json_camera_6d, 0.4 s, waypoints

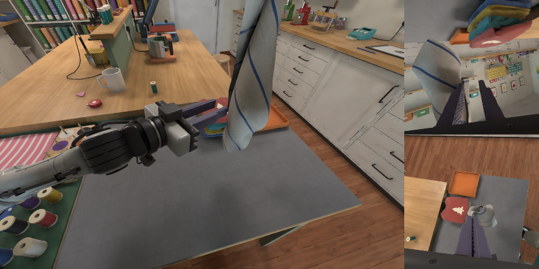R 80 -215 205, 24 40 88, 31 83 -46, 2. L 38 -69 389, 74 -37 56, -66 -56 50, 32. Base. Head 0 46. Camera 1257, 0 -70 -72
{"right": {"position": [0.080, -0.215, 0.205], "rotation": [0.918, -0.388, -0.078, 0.312, 0.832, -0.459], "gripper": 0.002}, "left": {"position": [0.038, -0.069, 0.389], "rotation": [-0.128, 0.741, 0.659, -0.660, -0.560, 0.501], "gripper": 0.032}, "base": [0.000, 0.000, 0.000], "head": [-0.001, 0.798]}

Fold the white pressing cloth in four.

{"right": {"position": [0.080, -0.215, 0.205], "rotation": [0.919, -0.387, -0.079, 0.311, 0.832, -0.460], "gripper": 0.000}, "left": {"position": [0.043, -0.069, 0.391], "rotation": [-0.128, 0.739, 0.661, -0.672, -0.555, 0.491], "gripper": 0.032}, "base": [0.000, 0.000, 0.000], "head": [-0.001, 0.800]}
